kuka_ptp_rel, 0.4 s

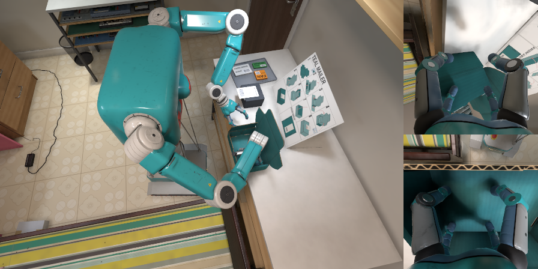R joints 49 34 -62 87 59 -84 2, 448 -168 15, 0 1 -100, 55 83 1, 92, tips 0 -53 123, 53 0 123, 0 53 123, -54 0 123. L joints 95 20 -119 118 22 -66 39, 399 19 102, 62 -27 -74, 37 93 -3, 82, tips 0 48 123, 48 0 123, 0 -48 123, -48 0 123. Torso joints 495. Base. Camera 220 -542 1014, -1 46 -89, 100 0 -1

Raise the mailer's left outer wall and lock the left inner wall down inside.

R: PTP_REL {A1 -0.05, A2 0.06, A3 0.03, A4 0.00, A5 0.02, A6 0.07, A7 -0.07}
L: PTP_REL {A1 0.04, A2 -2.85, A3 -0.07, A4 -11.84, A5 3.55, A6 15.89, A7 -6.59}
L: GRIP(84.2)
L: SET_middle({middle_x 0.0, middle_y -1.4, middle_z 0.0})
